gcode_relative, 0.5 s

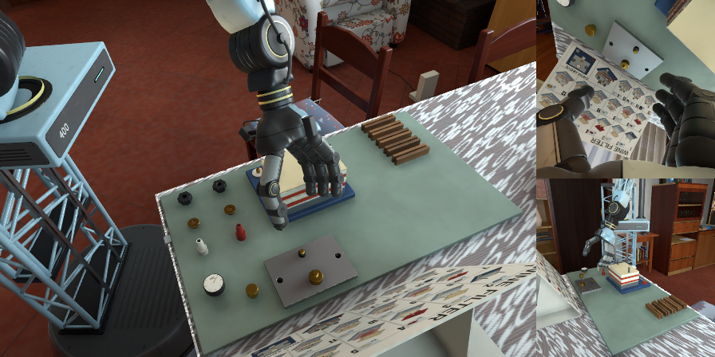R 633 -172 183, 20 -47 -86, 60 75 -27, 106, tips 0 -66 176, 30 64 178, 0 64 178, -30 64 178. Base. Camera 630 -607 709, -9 68 -73, 100 3 -9

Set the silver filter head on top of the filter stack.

G91 G1 X0.0 Y-26.3 Z-18.8 A5.4 B10.3 C18.0 S107.2
